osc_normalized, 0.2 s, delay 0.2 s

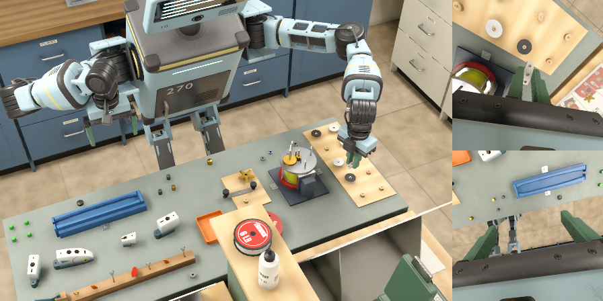R 374 -333 288, 0 -1 -100, -1 -100 1, 110. L 594 337 106, 1 0 -100, 95 31 1, 15. Base. Camera 1603 -481 1424, -65 26 -71, 39 92 -2

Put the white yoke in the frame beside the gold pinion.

[0.000, 0.000, 0.000, 0.000, 0.000, 0.000, -1.00, -0.109, -0.165, 0.101, -0.005, 0.004, -0.562, 1.00, 0.000, 0.000, 0.000]
